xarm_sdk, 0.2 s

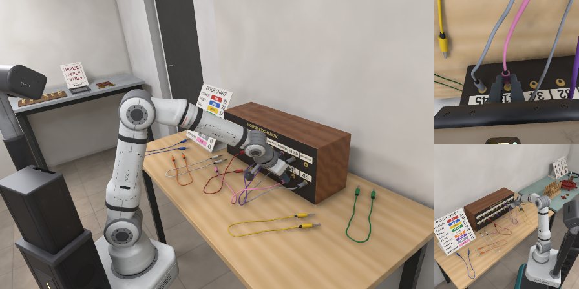R 462 -417 87, 50 -27 -82, 49 87 1, 12. Base. Camera -424 -698 682, 77 48 -43, 48 -87 -11
arm.set_servo_cartesian([461.6, -416.6, 86.9, 179.1, 34.5, 150.4])
arm.set_gripper_position(96)
base.move(0.0, 0.0, 0.0)

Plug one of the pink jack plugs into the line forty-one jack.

arm.set_servo_cartesian([474.2, -424.3, 87.1, 179.1, 34.6, 150.4])
arm.set_gripper_position(0)
